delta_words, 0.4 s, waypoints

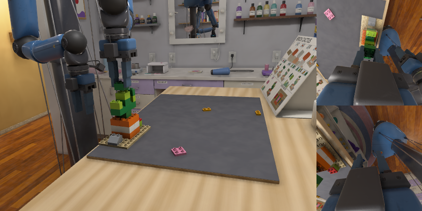R -267 247 801, 0 100 0, -87 0 50, 43. L -115 142 705, 0 100 0, -92 0 39, 30. Base. Camera 321, -1 29 96, 100 5 0

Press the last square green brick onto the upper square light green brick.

R up 1 tipaway 0 L right 1 down 6 close 30 B500500500
